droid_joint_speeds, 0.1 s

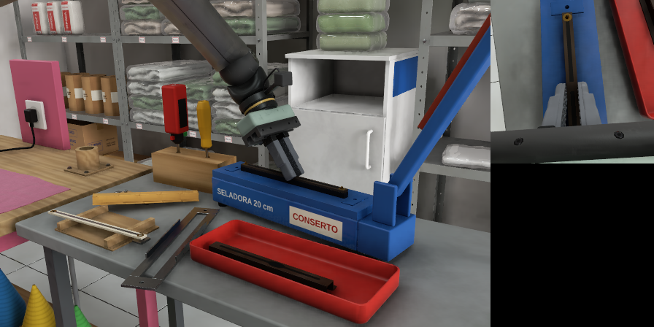R joints 32 61 13 69 -55 63 -60, 572 -399 897, -24 -54 -81, -91 41 0, 13. Torso joints 577. Base. Camera -240 -616 1169, 89 34 -29, 35 -94 -3

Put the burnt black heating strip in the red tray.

[0.02, -0.15, 0.02, 0.06, 0.04, 0.07, -0.06, 0.92, 0.001, 0.000, 0.000, 0.00]
